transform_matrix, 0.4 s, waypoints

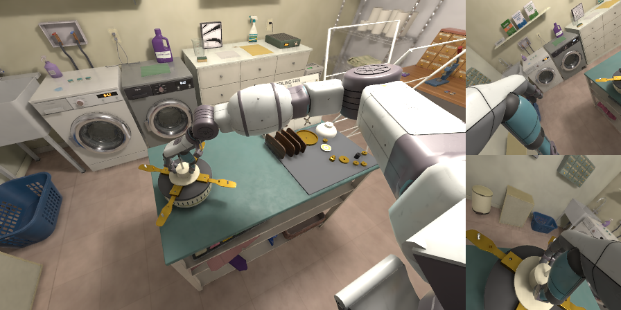R 641 -40 141, 1 0 -100, 55 84 0, 45, tips 21 23 153, 30 88 155, 6 89 154. L 454 477 558, 0 0 -100, -100 0 0, 119, tips 21 14 152, 30 -130 154, 6 -130 154. Base. Head -25 46. Camera 151 -34 685, 63 -29 -72, -42 -91 0
right matrix: -0.837 0.548 0.009 0.641 0.548 0.837 -0.003 -0.040 -0.009 0.003 -1.000 0.141; gripper: 0.045; thumb: 0.021 0.023 0.153; index: 0.030 0.088 0.155; middle: 0.006 0.089 0.154
left matrix: -0.001 -1.000 0.003 0.454 -1.000 0.001 0.001 0.477 -0.001 -0.003 -1.000 0.558; gripper: 0.119; thumb: 0.021 0.014 0.152; index: 0.030 -0.130 0.154; middle: 0.006 -0.130 0.154
base: 0.000 0.000 0.000
head: -0.437 0.804

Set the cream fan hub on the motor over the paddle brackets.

right matrix: -0.837 0.548 0.009 0.641 0.548 0.837 -0.003 -0.041 -0.009 0.003 -1.000 0.141; gripper: 0.119; thumb: 0.024 -0.041 0.135; index: 0.030 0.156 0.133; middle: 0.006 0.155 0.135
head: -0.436 0.804
